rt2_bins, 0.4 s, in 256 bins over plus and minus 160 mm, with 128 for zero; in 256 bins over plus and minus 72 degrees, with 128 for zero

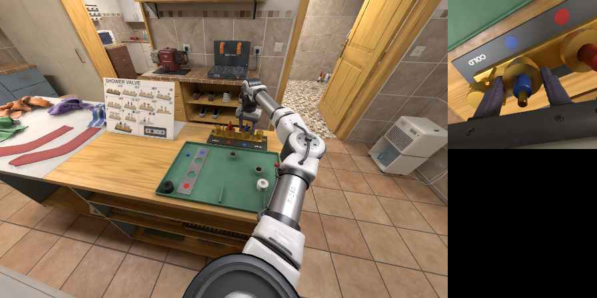R 900 68 934, 1 0 -100, 18 98 0, 52. Base. Camera 251 21 1380, 72 19 -67, 25 -97 0

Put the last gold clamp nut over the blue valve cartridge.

0 128 129 128 127 129 171 157 128 128 128
